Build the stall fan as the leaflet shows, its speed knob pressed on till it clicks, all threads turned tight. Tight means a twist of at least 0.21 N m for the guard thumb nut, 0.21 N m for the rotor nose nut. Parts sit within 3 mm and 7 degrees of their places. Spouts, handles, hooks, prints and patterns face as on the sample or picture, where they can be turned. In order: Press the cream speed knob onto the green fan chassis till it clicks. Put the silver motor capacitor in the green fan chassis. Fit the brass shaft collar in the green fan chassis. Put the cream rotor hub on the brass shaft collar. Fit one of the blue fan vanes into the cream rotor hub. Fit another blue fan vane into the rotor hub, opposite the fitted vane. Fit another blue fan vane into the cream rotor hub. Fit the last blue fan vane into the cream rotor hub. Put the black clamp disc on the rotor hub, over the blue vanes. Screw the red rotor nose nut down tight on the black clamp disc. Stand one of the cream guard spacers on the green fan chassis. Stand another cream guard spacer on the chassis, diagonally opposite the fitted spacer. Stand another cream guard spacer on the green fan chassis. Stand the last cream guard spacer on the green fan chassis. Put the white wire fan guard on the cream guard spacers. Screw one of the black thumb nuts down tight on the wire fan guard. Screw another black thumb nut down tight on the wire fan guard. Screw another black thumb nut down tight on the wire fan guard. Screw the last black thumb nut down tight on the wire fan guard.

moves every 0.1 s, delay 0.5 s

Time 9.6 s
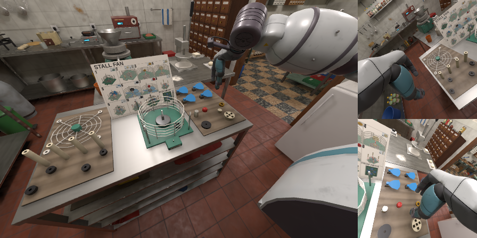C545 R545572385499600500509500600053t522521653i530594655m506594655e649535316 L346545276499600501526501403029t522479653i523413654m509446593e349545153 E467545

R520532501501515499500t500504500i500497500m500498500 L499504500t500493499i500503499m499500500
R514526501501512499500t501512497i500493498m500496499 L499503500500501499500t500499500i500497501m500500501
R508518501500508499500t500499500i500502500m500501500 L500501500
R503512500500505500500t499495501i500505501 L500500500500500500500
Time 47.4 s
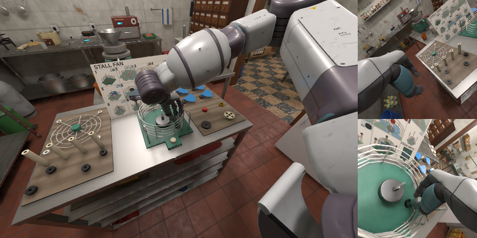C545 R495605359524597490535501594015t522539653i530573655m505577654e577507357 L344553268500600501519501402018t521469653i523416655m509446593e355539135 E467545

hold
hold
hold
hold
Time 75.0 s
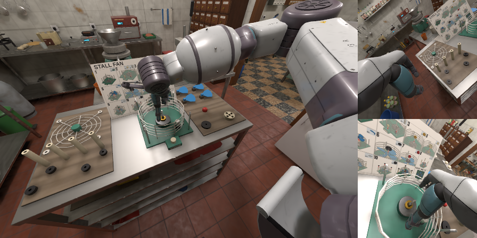C545 R478596365499600500509500600084t522487652i521627653m509554593e587515356 L344553268500600501519501402018t521469653i523416655m509446593e355539136 E467545

R524462503500493500500t500510500i500490501e538492484
R537471504500492500500t500510500i500490500e551498478
R546487506500492500500t500507500i500490500
R550501507499492500500t500507500i500490500
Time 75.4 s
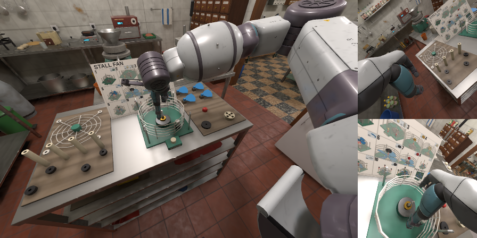C545 R478592365499600500508500600079t521491653i521627653m509554593e588513356 L344553268500600501519501402018t521469653i523416655m509446593e355539135 E467545

R551511507499493500500t500505500i500497500
R550515507500494500500t500509500i500495500m500500497
R550516506500494500500t500501500i500497500m500501500
R550516507500494500500t500502500i500495500m499500500
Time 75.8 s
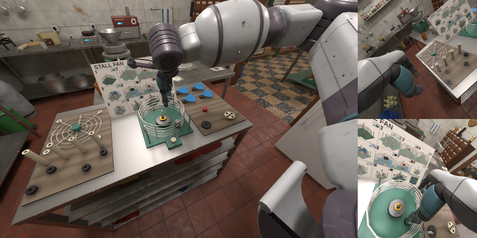C545 R487577367499600500498500600059t521505653i522615655m509554593e603510349 L344554268501600501519501402018t521469653i523416655m509446593e356539136 E467545

R550516506500495500500t500497500i500499500m500500502
R550516506500495500500
R550516506500494500500i500501500
R550516507500494500500e533532449
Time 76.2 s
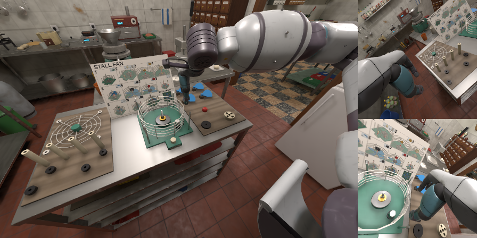C545 R508580369499600500487500599047t521513653i522607654m509554592e628522336 L344553268500600501519501402018t521469653i523416655m509446593e355539135 E467545

R550516507500495500500e530532449
R549516507500494500500e524528451
R549517506500494500500e521524451
R549516506500495500500e517524453
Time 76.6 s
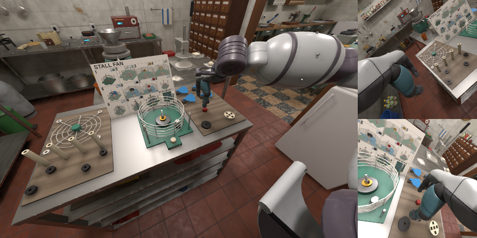C545 R529586372499600500479500598045t521513653i522603655m508554593e648536317 L344553268500600501519501402018t521469653i523416655m509446593e355539135 E467545

R546514505500495500500e513520458
R540513506500495500500e509514467
R530512504500496500500
R519510503
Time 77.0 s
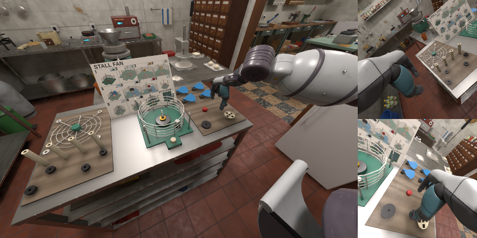C545 R550593375499600500470500595046t521512653i522604655m509554593e660549295 L344553268500600501519501402018t521469653i523416655m509446593e355539136 E467545

R510509502500499499500
R504508500500499499500
R501505500500499500500
R501503500
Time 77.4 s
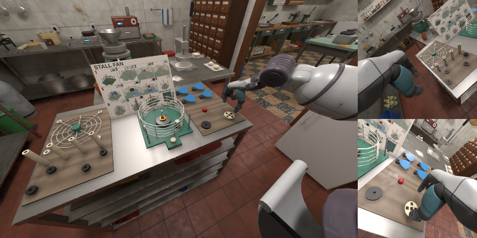C545 R569599377499600500463499593046t521512653i522604655m509554593e666557278 L344553268500600501519501402018t521469653i523416655m509446593e355539136 E467545

hold
R500501500
hold
hold
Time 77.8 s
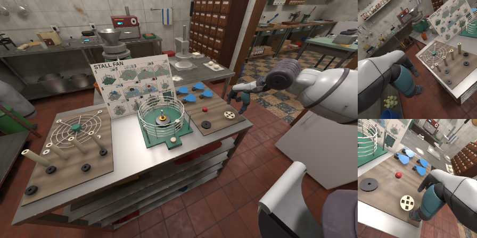C545 R575603378499600500460499592046t521512653i522604655m509554593e667558273 L344553268500600501519501402018t521469653i523416655m509446593e355539136 E467545

hold
hold
hold
R496506498
R492513496e499502502
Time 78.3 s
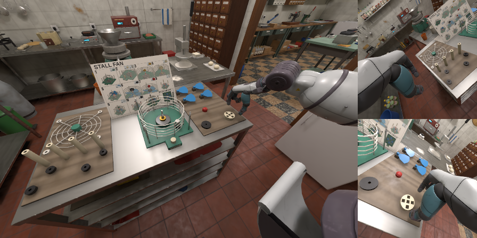C545 R575604378499600500460499592046t521512653i522604655m509554593e667558273 L344553268500600501519501402018t521469653i523416655m509446593e355539136 E467545

R491519496e499502502
R492521496e499501502
R496519498e500495502
R499514499e501492501
R500510499e501491501
R500506500t500502500i500498500e500493502
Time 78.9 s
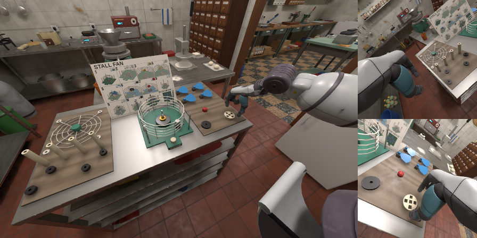C545 R573607377499600500460500592046t521512653i522604655m509554593e667558274 L344553268500600501519501402018t521469653i523416655m509446593e355539136 E467545

R500504500t500501500i500499500
R500503500t500506500i500495500m500500499
Rt500502500i500498500m500500499
Rt500502500i500498500
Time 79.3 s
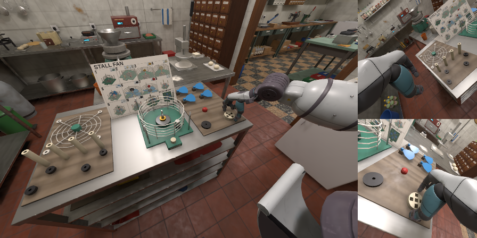C545 R571615376499600500460500592046t521512653i522604655m509554593e667557274 L344553268500600501519501402018t521469653i523416655m509446593e355539136 E467545

Rt500507500i500493500m500500498
Rt500501500i500499500m500500501
Rt500503500i500497500m500500501
Ri500497500
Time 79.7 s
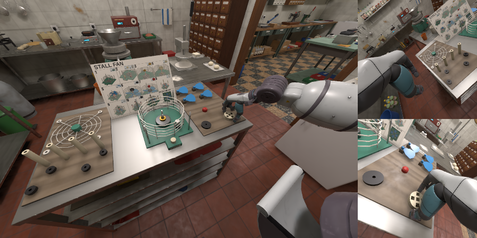C545 R571617376499600500460499592042t521515653i522601655m509554593e667555275 L344553268500600501519501402018t521469653i523416655m509446593e355539136 E467545

Rt501509499i501490499m500500498
Rt501515498i502484498m500499496
Rt501517497i502483497
Rt501519497i502482497m500500496
Rm500500496
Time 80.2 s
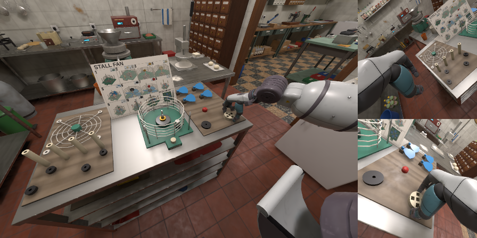C545 R571617376499600500460499592036t521519653i522597655m509554593e667555275 L344553268500600501519501402018t521469653i523416655m509446593e355539136 E467545

Rm500500496
Rm500500496
R500498500
R499489500m500500496
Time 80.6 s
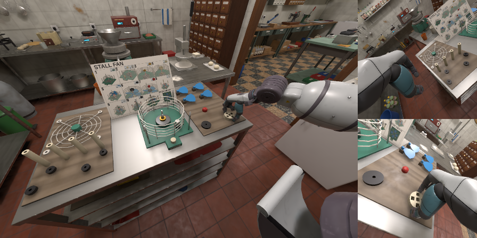C545 R571617376499600500460499592032t521521653i522594654m509554589e667555275 L344553268500600501519501402018t521469653i523416655m509446593e355539136 E467545

R497479499500501499500
R485472498500502499500e497496513
R470470497500502500500m500501498e493497524
R457474496500503500500e489492536
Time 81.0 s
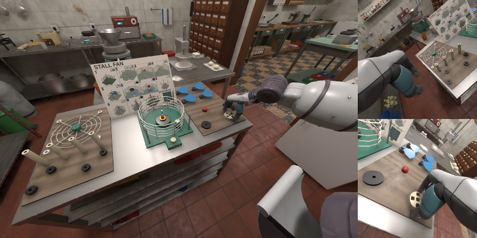C545 R571617376499600500460499592032t521521653i521594654m509554584e667555275 L344553268500600501519501402018t521469653i523416655m509446593e355539136 E467545

R450478495500503500500e486483544
R448482494500503500500e482481548
R447482494500503500500
R447481494500502500500
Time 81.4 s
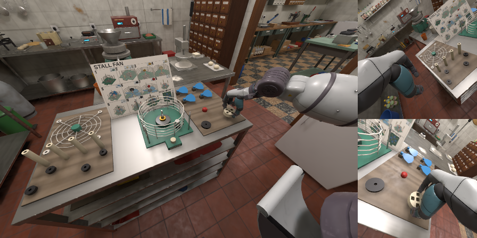C545 R567607376499600500462500592032t521521653i521594654m509554580e667554277 L344553268500600501519501402018t521469653i523416655m509446593e355539136 E467545

R447481493500502500500
R447481494500503500500
R447481494500503500500
R447481494500503500500e456470548
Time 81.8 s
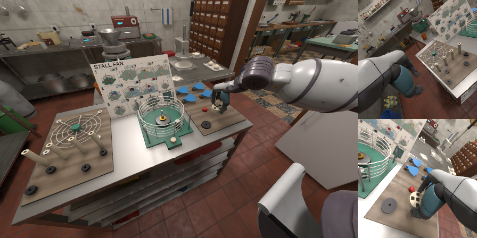C545 R547598373499600500466499594033t521521653i521594654m509555579e661548294 L344553268500600501519500402018t521469653i523416655m509446593e355539136 E467545

R448481494500503500500e452468545
R448481494500502500500e449468541
R447482493500502500500e449469537
R447483494500503501500
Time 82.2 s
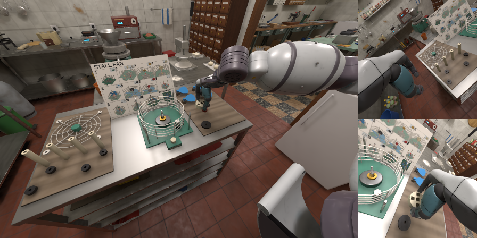C545 R524590370499600500469500595033t521521653i521594654m509555579e648537316 L344553268500600501519500402018t521469653i523416655m509446593e355539136 E467545

R448487494500503501500
R453502495500503500500
R462518495500504500500
R476525497e469500514
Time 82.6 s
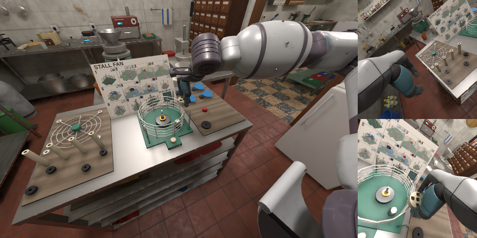C545 R502583368500600500473500596033t521521653i521594654m509555579e629524336 L344553268500600500519500402018t521469653i523416655m509446593e355539136 E467545

R490524499501502501500
R499517500
R501511500
R500506500
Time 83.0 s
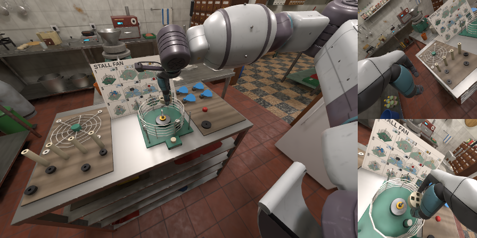C545 R482580366500600500478500598033t521521653i521594654m509555579e606514349 L344553268500600501519501402018t521469653i523416655m509446593e355539136 E467545

R500504500
R500502500
hold
hold
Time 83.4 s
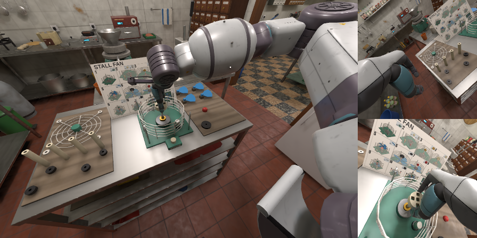C545 R477590365499600500481499598033t521521653i521594654m509555579e596516353 L344553268500600501519501402018t521469653i523416655m509446593e355539136 E467545

hold
hold
hold
hold
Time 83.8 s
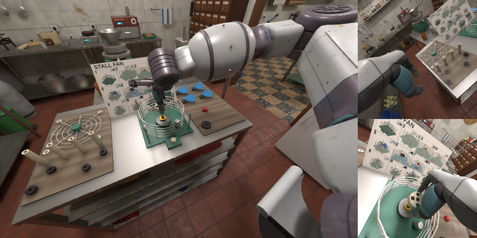C545 R477591365499600500481499598033t521521653i521594654m509555579e596517353 L344553268500600501519501402018t521469653i523416655m509446593e355539136 E467545

R500503500500501500500
R500508500
R500517500
R500524501
R500524500
R500519500e496505502
R500513500
R500508500
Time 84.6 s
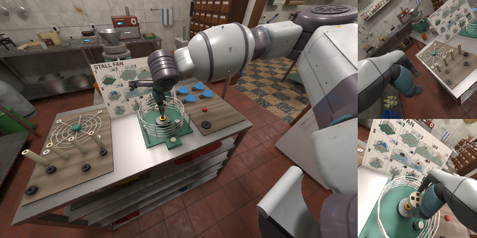C545 R477593365499600500481499598033t521521653i521594654m509555579e596517354 L344553268500600501519501402018t521469653i523416655m509446593e355539136 E467545

R501506500
R500504500
R500502500
hold
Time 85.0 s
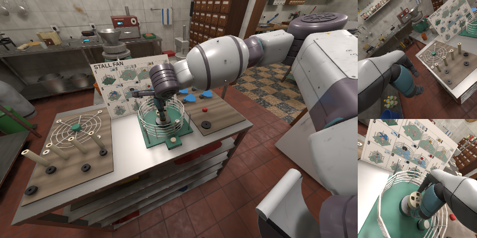C545 R477602365499600500482500598033t521521653i521594654m509555579e594521355 L344553268500600501519501402018t521469653i523416655m509446593e355539135 E467545

hold
R500503500
R500506500
R500507500
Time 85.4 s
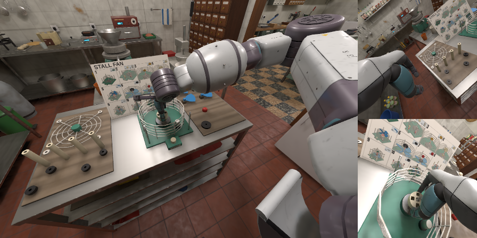C545 R477605365499600500481499598033t521521653i521594654m509555579e594522355 L344553268500600501519501402018t521469653i523416655m509446593e355539136 E467545

R499505500
R499503500
hold
R500501500
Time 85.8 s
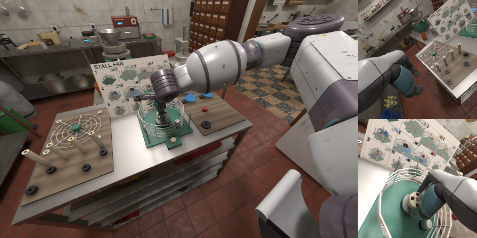C545 R477605365499600500481499598033t521521653i521594654m509555579e594522355 L344553268500600501519501402018t521469653i523416655m509446593e355539136 E467545

hold
hold
Rt501509499i501491499
Rt500499500i500499500
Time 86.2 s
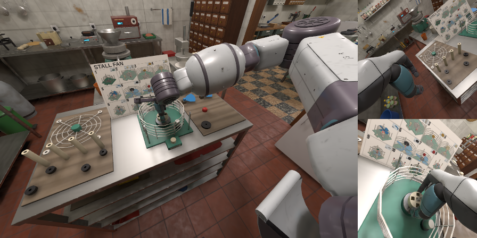C545 R477607365499600500482499598033t521521653i521594654m509555579e593523355 L344553268500600501519501402018t521469653i523416655m509446593e355539136 E467545

Ri500501500
hold
Rt500499500i500501500
hold
Rt500495500i500505500m500500501
Ri500506500m500499506
Rt501497500i500504500m500500507
Rm500500508
Rm500500507
Rm500500506
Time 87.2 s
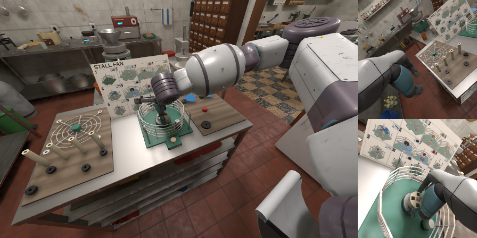C545 R477608365499600500481499598037t521518653i521596654m509555579e594524355 L344553268500600501519501402018t521469653i523416655m509446593e355539136 E467545

Rm500500503
Rm500500503
hold
R500495500m500501502
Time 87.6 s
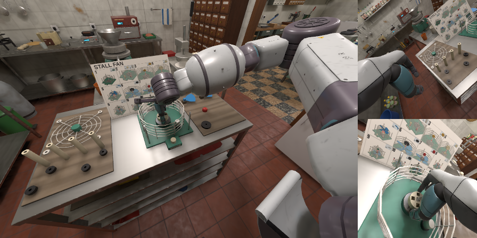C545 R477608365499600500481499598043t521515653i521601654m509554586e594524355 L344553268500600501519501402018t521469653i523416655m509446593e355539136 E467545

R500487500
R501477501t500504500i500496500
R503469502500498500500t500508500i500493500m500500499e509485494
R511467507500496500500t500510500i501490500
R523470516500495499500t500511500i501490500
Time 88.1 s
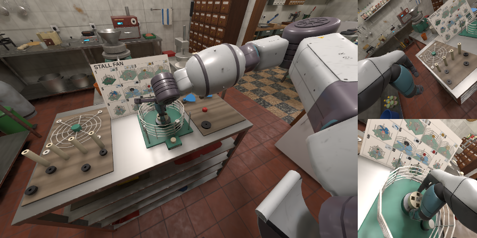C545 R477608365498600500481499598043t522514653i521601654m509554593e594524355 L344553268500600501519501402018t521469653i523416655m509446593e355539136 E467545

R534480525499496499500t499510500i501489500
R539490531499496500500t500509500i501490500
R539497535500496500500t500503500i500496500e543510477
R535498538500496500500t500502500i500497500
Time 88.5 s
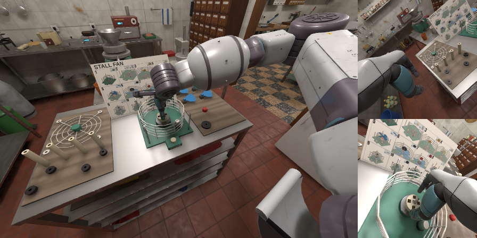C545 R478599365498600500481499598038t522518653i521598654m509555594e596520354 L344553268500600501519501402018t521469653i523416655m509446593e355539135 E467545

R529497541500496500500t500499500i500501500
R525498544500496500500t501503499i501496499m500500499
R522499547500496500500t500501500i500499500m500499500
R520500548501496500500e507501495
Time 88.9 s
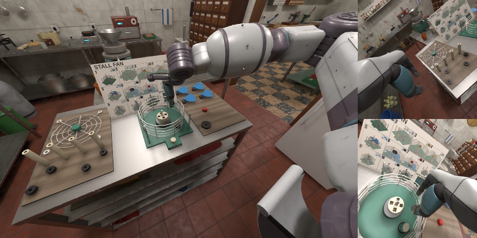C545 R490590375499600500474500597019t521530653i523585655m509555593e612521346 L344553268500600501519501402018t521469653i523416655m509446593e355539136 E467545

R518505543501496500500t500506499i500495499m500500498
R514513535501496500500t500500501i500500501m500501500
R509520523500496500500t500502500i500499500
R505520513t500499501i500503501m500500502
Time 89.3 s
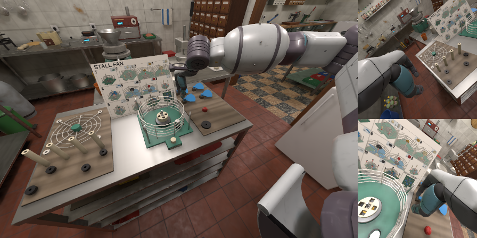C545 R503589392499600500468500595016t521532653i523583654m509555593e624525339 L344553268500600501519501402018t521469653i523416655m509446593e355539136 E467545

R502516505501499500500i500501500
R500511501501499500500
R499507499
R500505499
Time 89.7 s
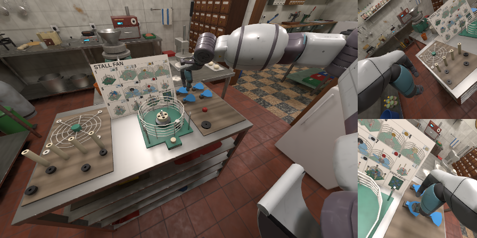C545 R510591410500600500462500593011t522536653i523579654m509554591e626526338 L344553268500600501519501402018t521469653i523416655m509446593e355539136 E467545

hold
hold
hold
hold
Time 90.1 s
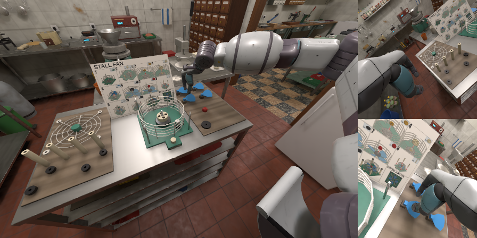C545 R512598414500600500460500591013t521535653i523582655m509554593e625528338 L344553268500600501519501402018t521469653i523416655m509446593e355539136 E467545

hold
hold
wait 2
R496507498
R492514496
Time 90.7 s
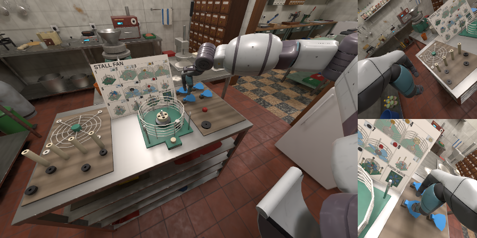C545 R512599414500600500459500591013t521535654i523582655m509554593e626528339 L344553268500600501519501402018t521469653i523416655m509446593e355539136 E467545

R491520496
R492521497e493501505
R496519498e494500504
R498514499
R500510500
R500506500t500503500i500498500
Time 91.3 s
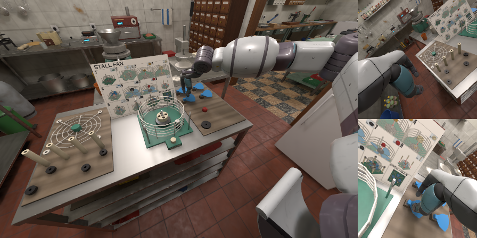C545 R509603412500600500459500591013t521535654i523582655m509554593e624529340 L344553268500600501519501402018t521469653i523416655m509446593e355539136 E467545

R500504500
R500503500t500506499i500494499m500500498
R500502500t500502500i500498500m499500500
Rt500505499i501496499m500500499
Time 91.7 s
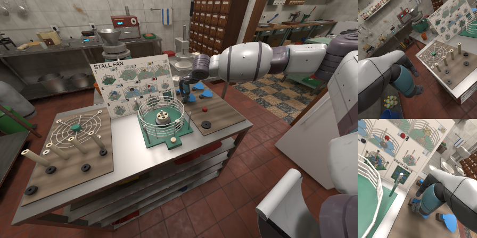C545 R508610412500600500459500591013t521535654i523582655m509554593e622529341 L344553268500600501519501402018t521469653i523416655m509446593e355539136 E467545

Rt500501500i500500501m500500501
Rt499503500i500497500
Rt500499500i500497500
Ri501495500
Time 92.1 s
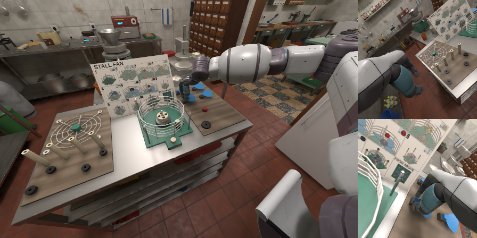C545 R508612412500600500459500591007t522539653i523578655m509554592e622530341 L344553268500600501519501402018t521469653i523416655m509446593e355539136 E467545

Rt500502500i500499500
Rt501508498i501495498m500500498
Rt501513497i501491497m500499496
Rt501513496i502489496
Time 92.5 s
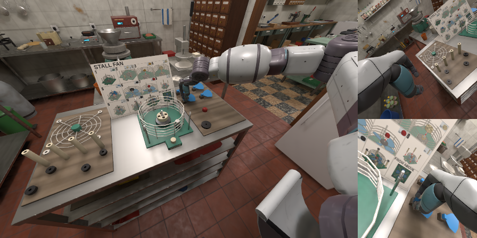C545 R508612412500600500459500591004t521541653i524576655m509554593e622530342 L344553268500600501519501402018t521469653i523416655m509446593e355539136 E467545

Ri502489496m500500496
Ri502488496m500500496
Rt501512497m500500496
Rm500500496
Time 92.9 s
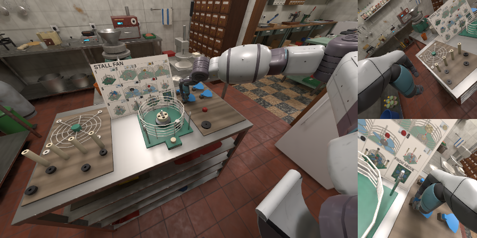C545 R508612412500600500459500591002t522541653i524574655m509554592e622530341 L344553268500600501519501402018t521469653i523416655m509446593e355539136 E467545

hold
R500499500m500500496
R500491500
R500482500m500500497
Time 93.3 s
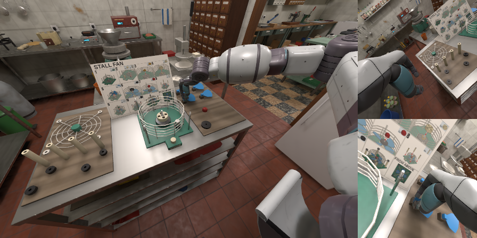C545 R508612412500600500459500591001t522542653i524573654m509554587e622530341 L344553268500600501519501402018t521469653i523416655m509446593e355539136 E467545

R500475500m500501497
R499470498
R494465491
R488463482500500499500e500488499
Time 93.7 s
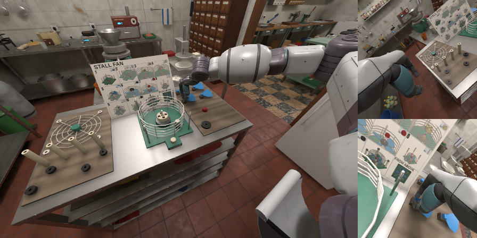C545 R508612412500600500459500591001t522543653i524574654m509554582e622530341 L344553268500600501519501402018t521469653i523416655m509446593e355539136 E467545

R482469471e495488502
R477478463e492488504
R474485458500500499500
R474486458501500499500
